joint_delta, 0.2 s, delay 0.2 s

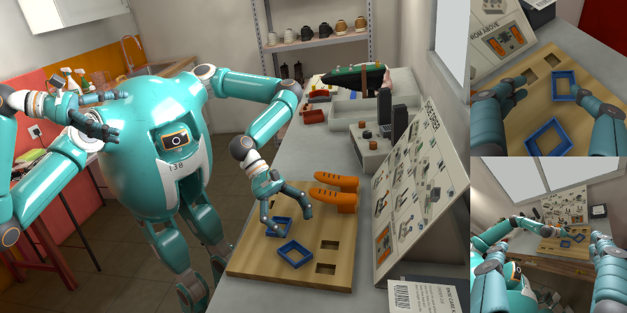R joints 37 67 48 137 -63 85 -53, 295 -225 445, 54 76 -37, 68 -65 -34, 126, tips 0 -75 146, 12 74 147, -12 74 147. L joints 87 35 -79 102 -146 74 -15, 570 -9 93, 70 -13 -71, -28 -95 -11, 67, tips 0 43 145, 12 -42 146, -12 -42 146. Torso joints 469. Base. Camera 1030 -527 644, -69 57 -44, 70 69 -20

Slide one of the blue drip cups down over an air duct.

R501500501500501500500500 L499457483456486466484501t500500500i500500500m500500500 B500500500
